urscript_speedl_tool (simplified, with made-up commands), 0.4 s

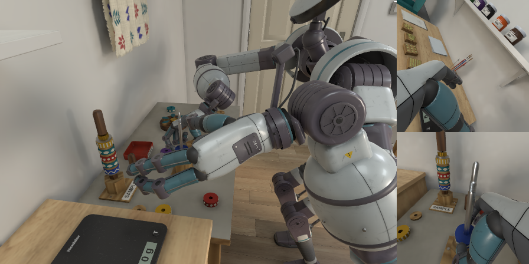R -74 511 731, -12 89 -44, -97 -1 25, 27, tips 24 26 133, 25 90 135, 9 55 79. L -60 227 349, -78 30 55, 51 -20 84, 119, tips 21 14 152, 30 -130 154, 6 -130 154. Camera 605, -1 50 86, 100 2 0

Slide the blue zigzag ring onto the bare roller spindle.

right: speedl(in_tool([-0.003, 0.001, 0.004, 0.00, 0.00, 0.00]), a=5)
right: rq_move(196)
right: set_thumb([0.001, -0.023, 0.005])
right: set_index([-0.003, 0.025, 0.006])
right: set_middle([0.000, 0.000, 0.000])
left: speedl(in_tool([0.000, 0.000, 0.000, 0.00, 0.00, 0.00]), a=5)
left: rq_move(0)
left: set_thumb([0.000, 0.000, 0.000])
left: set_index([0.000, 0.000, 0.000])
left: set_middle([0.000, 0.000, 0.000])
